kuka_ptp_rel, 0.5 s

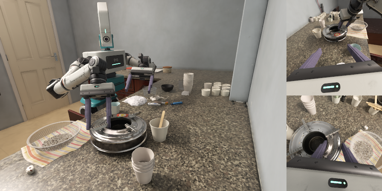R joints 52 61 -28 90 -142 99 58, 543 -577 55, 35 -46 -82, -81 -59 -1, 63. L joints 75 -4 -66 75 -113 49 5, 529 -277 114, 28 -82 -50, -93 -36 6, 112. Torso joints 200. Camera 950 -900 337, -50 80 -32, 86 52 -4

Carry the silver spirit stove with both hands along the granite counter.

R: PTP_REL {A1 4.79, A2 0.76, A3 -9.69, A4 8.08, A5 2.87, A6 5.13, A7 12.64}
R: GRIP(53.6)
L: PTP_REL {A1 4.17, A2 -0.33, A3 -8.32, A4 -3.20, A5 5.25, A6 -7.19, A7 1.30}
SET_torso({t1 -0.9})
